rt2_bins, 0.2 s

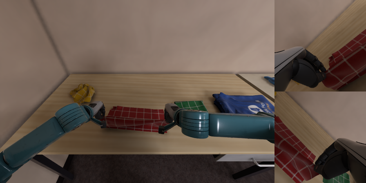R 466 -145 912, 16 0 -99, 99 0 16, 0, tips 15 43 122, 18 56 125, 4 56 124. L 491 182 902, 16 -1 -99, -99 0 -16, 0, tips 15 -45 121, 22 -57 125, 4 -55 123. Base. Head 0 40. Camera 165 0 1342, 77 0 -64, 0 -100 0

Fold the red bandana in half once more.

0 117 129 127 128 125 128 255 128 128 128 128 128 128 128 128 128 121 128 128 130 126 128 255 128 128 128 128 128 128 128 128 128 128 128 128 128 128
